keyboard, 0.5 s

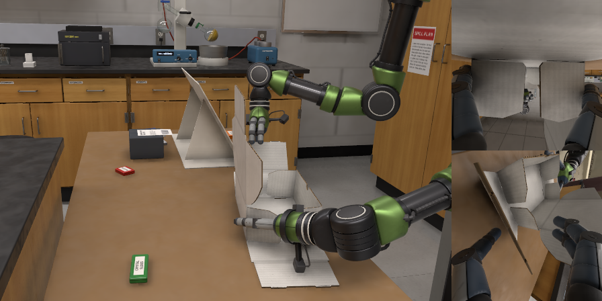R 96 354 1167, -8 57 -82, -12 -82 -56, 85, tips 0 -52 145, 12 50 146, -12 50 147. L 136 428 877, -9 40 91, -100 -6 -8, 126, tips 0 98 131, 12 -88 140, -12 -93 136. Base. Camera 464, 1 29 96, 100 -3 0

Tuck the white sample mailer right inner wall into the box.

R> a2 r16 s9 k3 e5
